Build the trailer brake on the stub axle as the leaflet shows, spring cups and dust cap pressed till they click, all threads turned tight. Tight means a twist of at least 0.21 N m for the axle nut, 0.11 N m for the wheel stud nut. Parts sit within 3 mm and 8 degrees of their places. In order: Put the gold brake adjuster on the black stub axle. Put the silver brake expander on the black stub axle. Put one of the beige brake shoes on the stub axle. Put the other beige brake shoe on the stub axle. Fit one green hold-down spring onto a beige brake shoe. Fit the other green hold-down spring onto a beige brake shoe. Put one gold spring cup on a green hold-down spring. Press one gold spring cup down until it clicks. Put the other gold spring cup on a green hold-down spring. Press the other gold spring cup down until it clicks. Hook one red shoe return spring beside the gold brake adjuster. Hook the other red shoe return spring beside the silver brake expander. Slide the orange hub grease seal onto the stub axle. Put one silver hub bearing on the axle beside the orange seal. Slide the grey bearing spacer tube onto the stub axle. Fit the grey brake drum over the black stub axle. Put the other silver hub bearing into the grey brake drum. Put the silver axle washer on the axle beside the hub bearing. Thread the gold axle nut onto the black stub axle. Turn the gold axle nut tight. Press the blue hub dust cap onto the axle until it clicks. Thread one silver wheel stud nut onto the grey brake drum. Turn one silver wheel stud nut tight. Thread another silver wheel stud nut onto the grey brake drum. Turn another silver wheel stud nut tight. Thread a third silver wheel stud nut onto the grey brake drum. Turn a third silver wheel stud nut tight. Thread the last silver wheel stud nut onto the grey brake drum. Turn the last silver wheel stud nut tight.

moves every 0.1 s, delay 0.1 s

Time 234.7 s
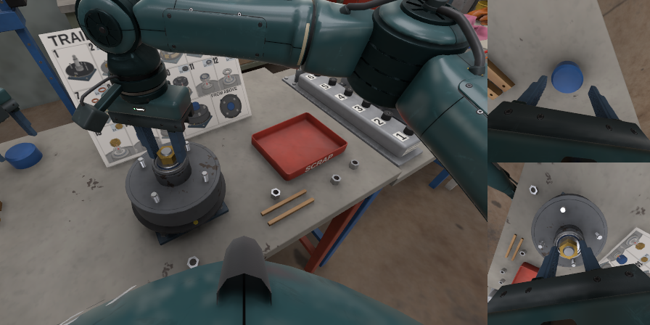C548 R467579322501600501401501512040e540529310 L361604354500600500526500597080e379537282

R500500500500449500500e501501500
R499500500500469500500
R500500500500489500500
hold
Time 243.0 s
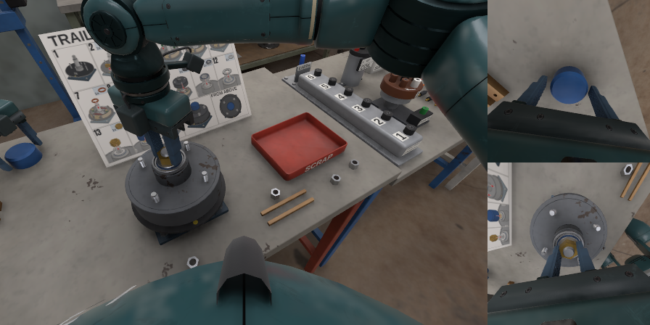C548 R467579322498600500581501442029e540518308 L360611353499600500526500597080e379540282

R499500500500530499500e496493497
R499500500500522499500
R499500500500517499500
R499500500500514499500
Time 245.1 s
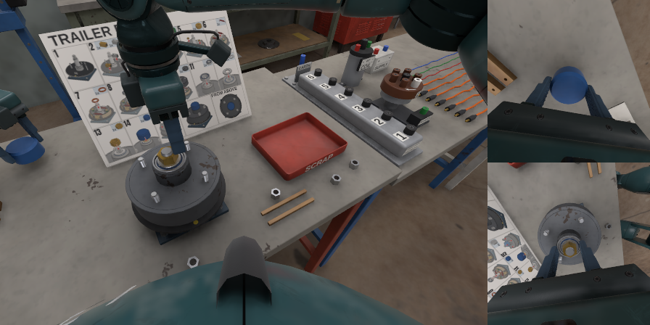C548 R474571324499600501541501409040e547512307 L370603350499600501535500594064e376536276

R556513514500470500500e552511503 L555474483500524500500
R558519515500465500500e552516501 L557474483500527500500
R557521515500463499500e549518497 L557474483499528500500
R557522515500461499500e548518493 L558475484499529499500
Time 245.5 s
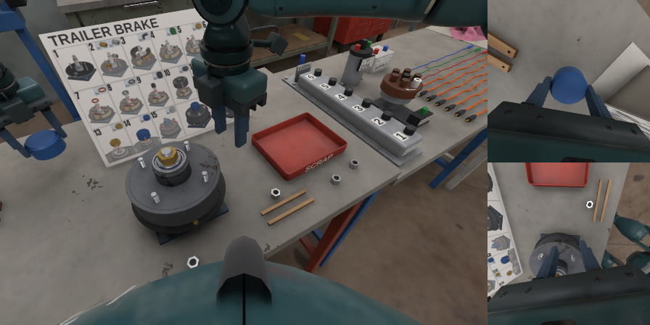C548 R498575330499600500576501435040e569516308 L394592343499600501565500576064e373532271

R556522514500461500500e545518490 L557475484499530499500
R556522514500460500500 L557475483499531499500
R557522514500460499500 L557475483500530500500
R556521514500462499500 L556475484500528500500e516485520
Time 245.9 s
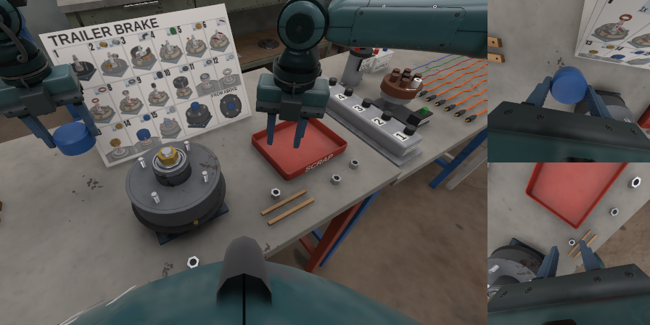C548 R523585336499600500599501489040e590524304 L419580336500600500592500539064e376527275

R555521514500463500500 L555476484499527500500e520481522
R554522514500466500500 L555477485499525499500e523482523
R553522513500470500500 L554480485500523499500e525484523
R547520512500475500500 L548485486500518500500e524486521
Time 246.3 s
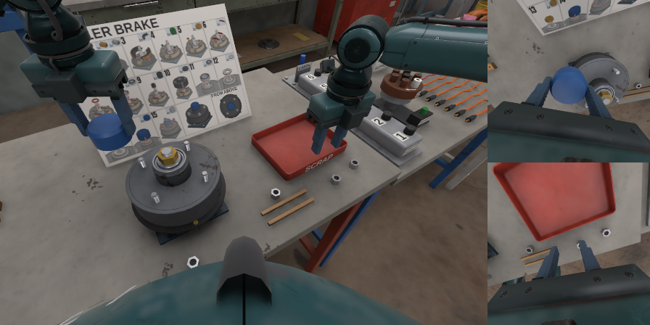C548 R547594342500600500590501543040e605531295 L444569329500600500600500498064e384519284

R540517510500481500500 L542491487500513500500e524488519
R531515508500487499500 L532500491499509499500
R523513506500491499500 L522507494499506499500
R513511503 L511509497
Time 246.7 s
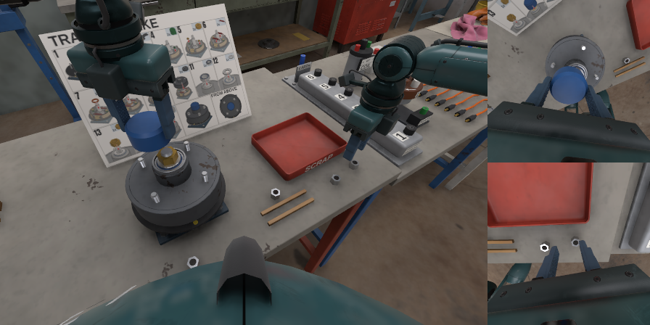C548 R566603346500600500572500569040e612536289 L464566323500600500597500475064e396515294

R505508501501499500500 L504509499
R501504500
hold
L499500500
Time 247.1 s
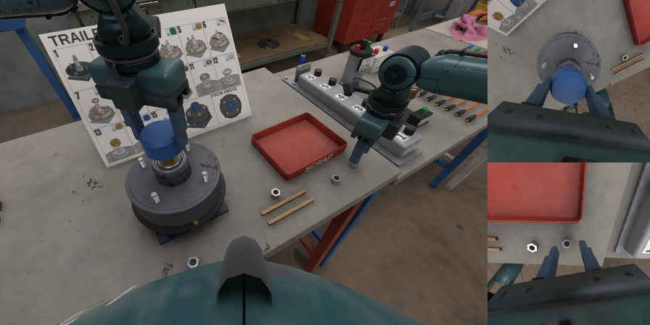C548 R569606347500600500570500571040e613537288 L466569323500600500597500474064e396516294

hold
hold
hold
R499502500500500500494 L500501501
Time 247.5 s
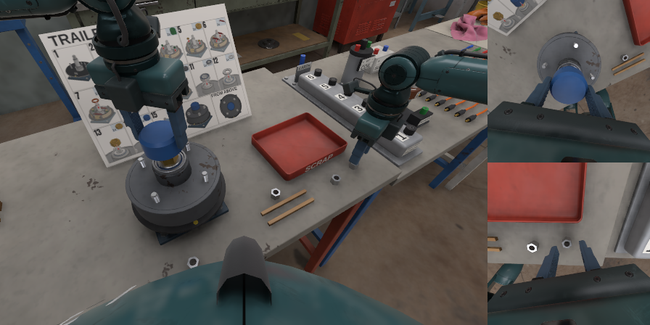C548 R569606347500600500571500571040e613537288 L466569323500600500597500474064e396516294

R499505499 L500502501
R499509498 L500503500
R499512498 L501505500
R499513499 L500508500
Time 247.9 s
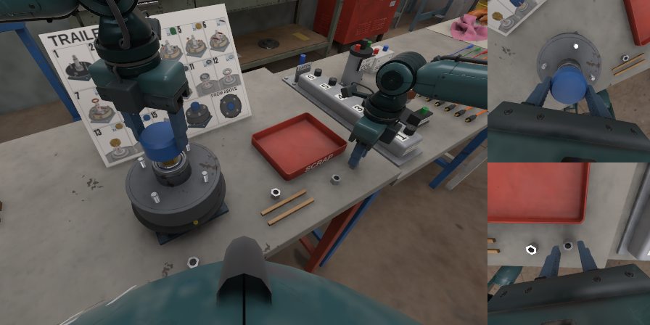C548 R569609346500600500571500571034e613538289 L466570323500600500597500474064e396516294

R499511500e500502501 L500509500
R500507500e499499501 L500510500
R500504500 L500510500
R500502500 L500510500
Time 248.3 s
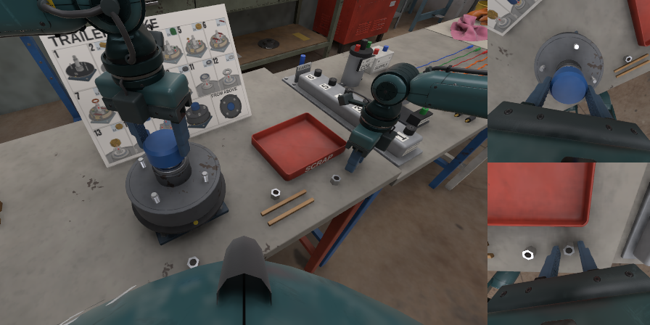C548 R568613346500600500571500571034e613539289 L466575323500600500597500474064e396518295

L500509500
L500508500
R500500500 L500506500
L500506500
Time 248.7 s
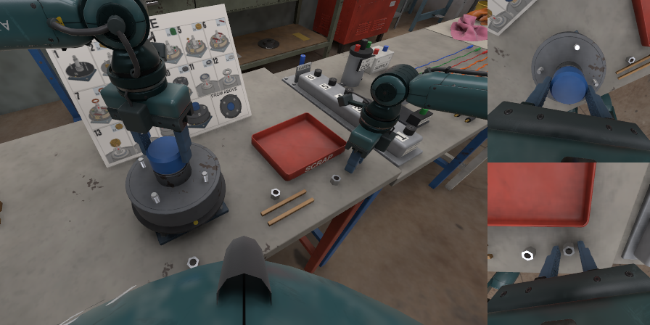C548 R568614346500600500571500571034e612540289 L466579323500600500597500474064e396520296

L500505500
L500507500
L500509500500500500500
hold
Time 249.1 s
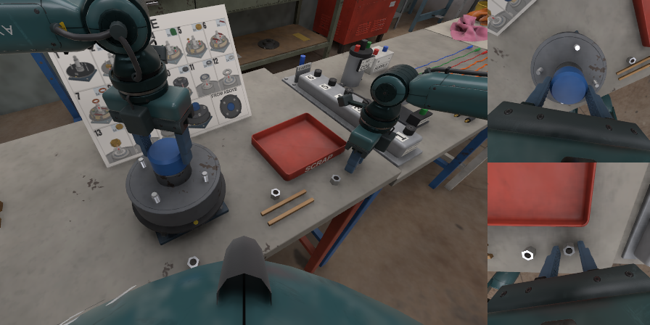C548 R568614346500600500571500571034e612540290 L466579323500600500597500474064e396520296

hold
L499504500
L499501500
L499500500
hold
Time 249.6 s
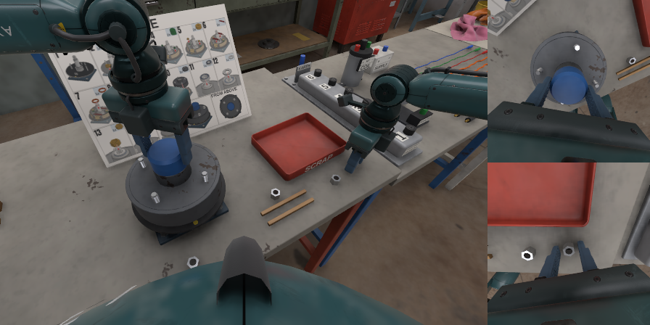C548 R568614346500600500571500571034e612540289 L466579323500600500597500474064e396520296

hold
R500500500500500500480 L499500500500500500510
hold
hold
hold
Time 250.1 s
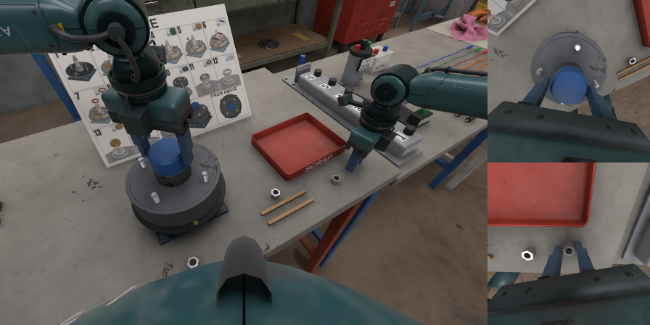C548 R568614346500600500571500571022e612540289 L466579323500600501597500474075e396521295

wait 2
R500499500500500500495 L501499500
R499495500 L501495500
R496489499500498500500 L500489500500499500500
R486484495500493500500 L497484500500495500500
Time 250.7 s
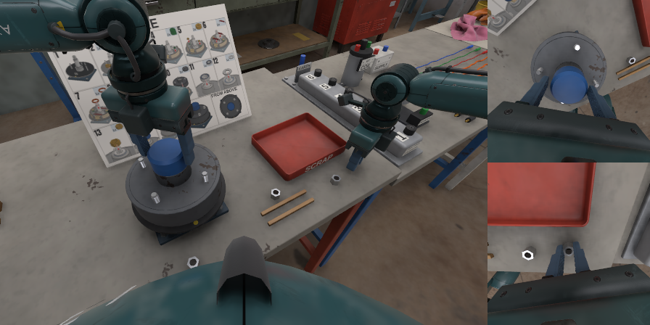C548 R568613346500600500571500571018e612539289 L466579323500600500597500474074e396520295

R474480490500485500500 L495482500500488500500
R461478485500475500500 L491486500499476500500
R451477482500466500500e484488514 L489491499499466500500e493491490
R447478480499460500500e479486517 L487495499500460500500
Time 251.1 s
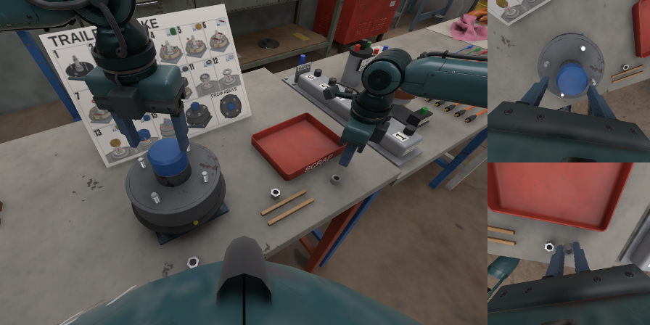C548 R557604342500600501552499585018e610536291 L463572323500600500600500495074e394517293

R447479480499455500500 L486497500500457501500
R449479481499453501500 L487499500500455501500
R452480482499453501500 L487500500500455500500
R454481483500453501500e470489516 L487501499500456500500
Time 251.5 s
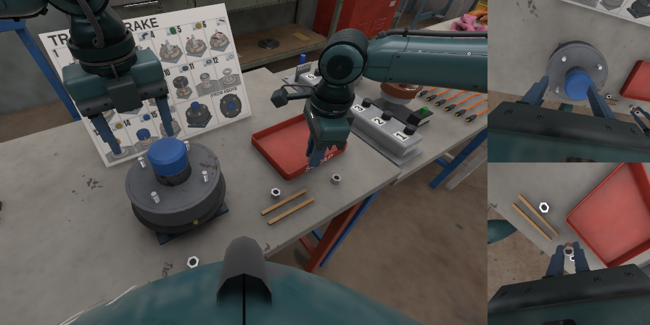C548 R534594333500600500487500599018e600531299 L458570323500600500582500557074e391514289

R454481483500452501500 L487501499499455500500
R456482483500453500500 L486501500500456500500
R457483483500453500500 L483503500500457501500
R456482483499453501500e463493511 L473506499500465500500e485503482
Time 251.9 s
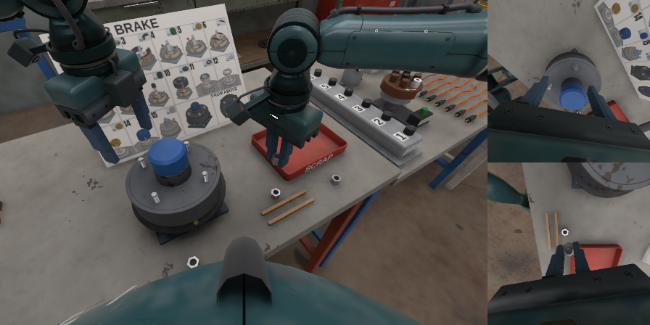C548 R514586326500600500425500566018e585527306 L452570323500600500529500596074e387514284

R456482484499453501500e461493509 L461509499500476500500
R454481483500453501500e459493507 L452513499500488500500
R453481482500453500500e455494505 L449516499
R453481482500455500500e454492501 L454517498
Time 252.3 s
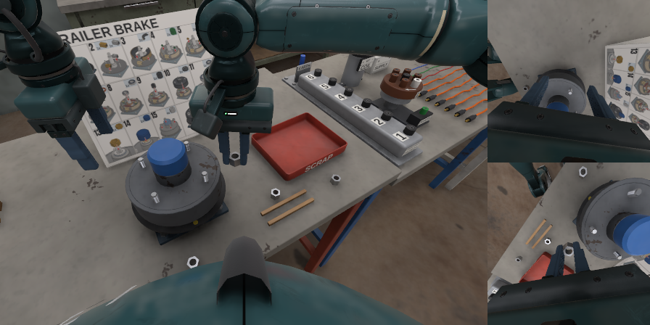C548 R494578319500600500400500498018e568524311 L435574322500600500490500599074e377518274

R452480481500455501500 L460517499
R456484483500462501500 L470517500
R461492485500469501500 L479516500
R469505488500476501500 L490513500
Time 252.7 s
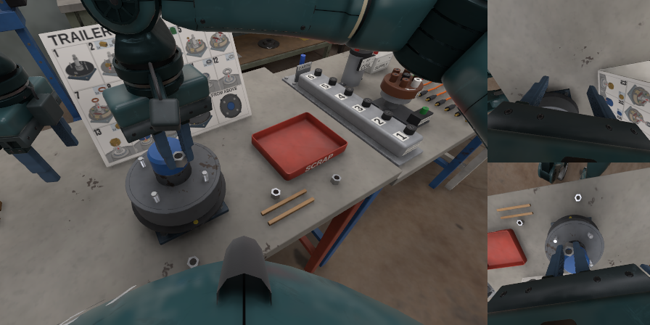C548 R473570311500600500421500438018e547521310 L418582322500600500490500600074e370526263

R478516492500482501500 L497509500
R488523496500485500500 L500505500
R495526498500488500500e495511501
R498521499500493500500
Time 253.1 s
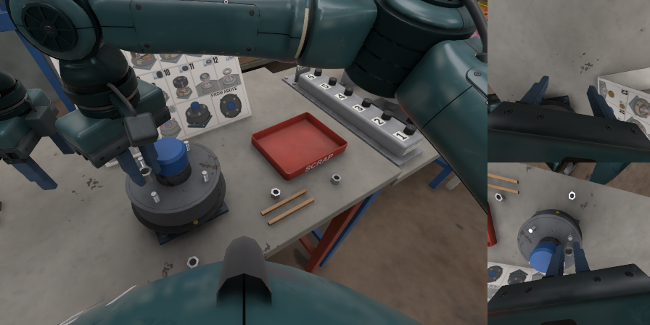C548 R463575307500600500444500417018e537526309 L415586321500600500490500600074e370528262

R500512500
R500505500
hold
hold
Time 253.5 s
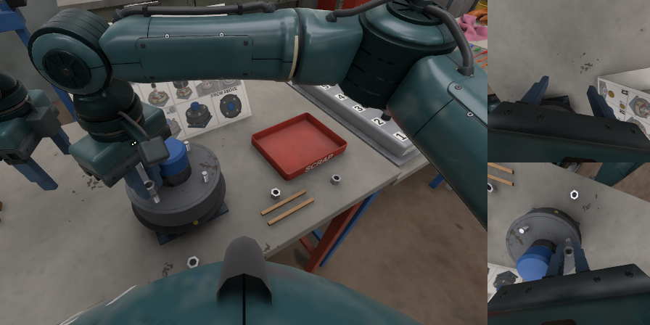C548 R462582307500600500450500414018e536528310 L415586321500600500490500600074e370528262

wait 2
R501501500500500501500
R501502499
R501504499501500501500
R500506500
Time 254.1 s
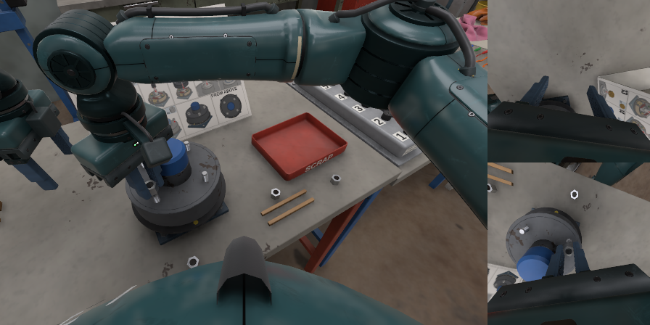C548 R462582307499600500450500414018e537529310 L415586321500600500490500600074e369528262

R500509500500500500500
R500511500
R500510500
R500507500
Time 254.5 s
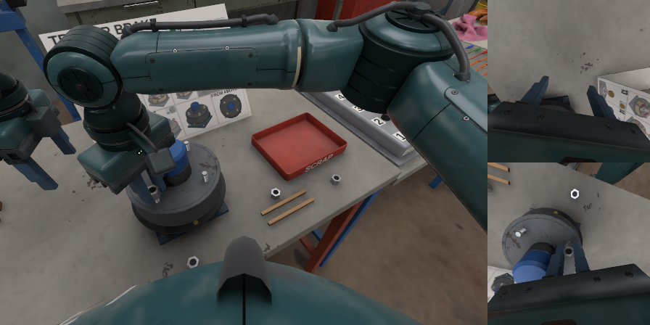C548 R463586307499600501450500414018e537531310 L415586321500600500490500600074e370528262

hold
R500501500
hold
hold
R500501500500513500500
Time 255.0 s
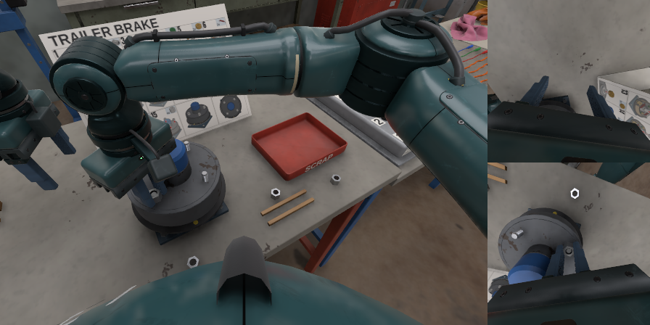C548 R462587307499600501450500414018e537532310 L415586322500600500490500600074e370528262

R500501500500527500500
R500501500500541500500e498494499
R500501500500552499500
R500501500500558499500
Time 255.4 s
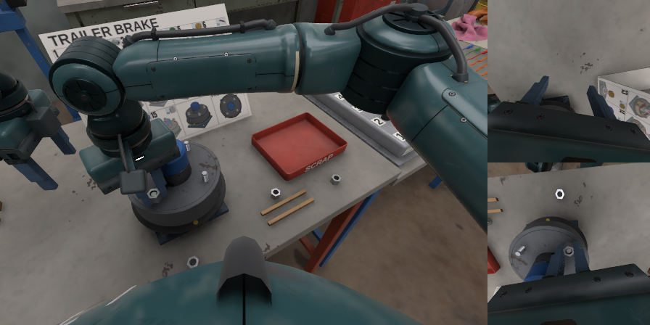C548 R462587307499600501416500446018e537530310 L415586321500600500490500600074e369528262

R500501501500558499500
R500501501500558499500e496493498
R500501501501558499500
R500501501501558499500
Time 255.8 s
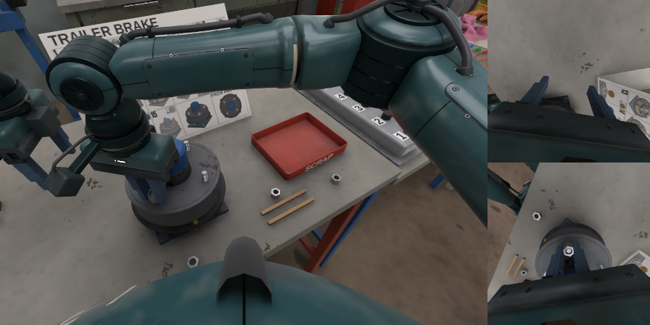C548 R462587307500600501405500532018e537528310 L415586322500600500490500600074e369528262

R500501501500557499500e499495499
R500501501500559499500
R500501501500559499500e497492498
R500501501500558499500
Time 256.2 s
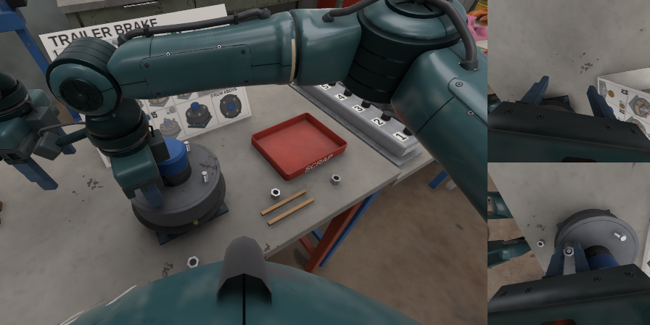C548 R462588307501600500464500593018e536526309 L415586322500600500490500600074e369528262

R500501501500558499500 L500500500
R500501501500558499500e498493498
R500501501500558499500
R500501501500558499500
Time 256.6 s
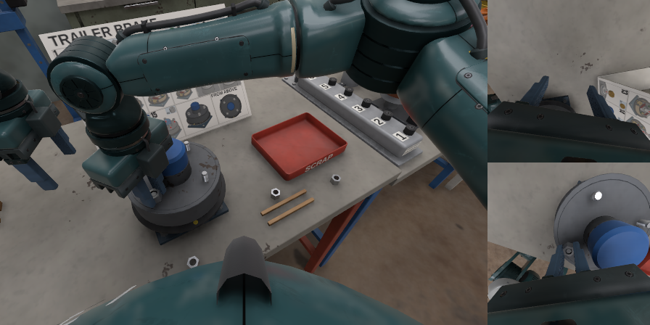C548 R462588307500600499549501587018e536523308 L415586321500600500490500600074e369528262

R500501501500558499500e499490497
R500501501501559499500
R500501501501559499500
R500501501501557500500e499488496
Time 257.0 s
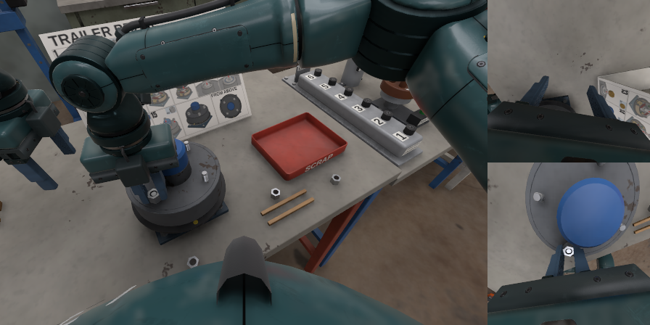C548 R462588307500600499599500516018e536519307 L415586321500600500490500600074e369528262

R500501500501557500500
R500501500500559499500e497486494
R500501500500559499500
R500501500501558499500
